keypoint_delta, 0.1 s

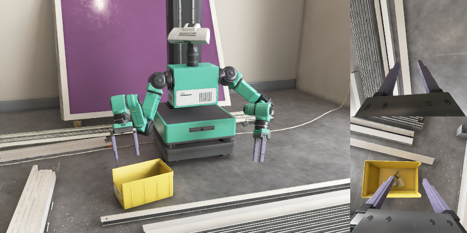R -216 582 1243, 16 90 -41, -93 0 -37, 80. L 365 646 1309, -16 89 -44, -21 40 89, 50. Camera 791, -1 31 95, 100 2 0

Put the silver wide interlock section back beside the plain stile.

R486490496499499501499500501 L465512468499501499500500500
